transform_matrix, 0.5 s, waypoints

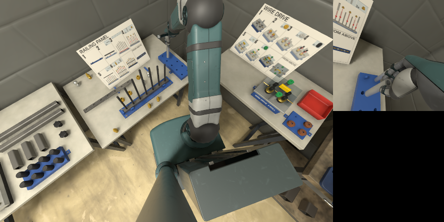R 700 -59 194, 0 0 -100, 99 -12 0, 12, tips 15 33 124, 24 59 125, 6 61 125. Base. Camera -6 157 814, 35 -10 -93, -28 -96 0
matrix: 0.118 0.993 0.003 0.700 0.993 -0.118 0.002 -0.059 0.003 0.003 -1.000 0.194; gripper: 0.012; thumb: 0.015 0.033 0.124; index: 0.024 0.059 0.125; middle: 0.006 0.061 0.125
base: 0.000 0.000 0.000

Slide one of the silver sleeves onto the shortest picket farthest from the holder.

matrix: -0.172 0.984 0.035 0.598 0.985 0.173 -0.024 0.085 -0.030 0.030 -0.999 0.244; gripper: 0.000; thumb: 0.016 0.042 0.122; index: 0.023 0.055 0.124; middle: 0.006 0.056 0.123
base: 0.000 0.000 0.001
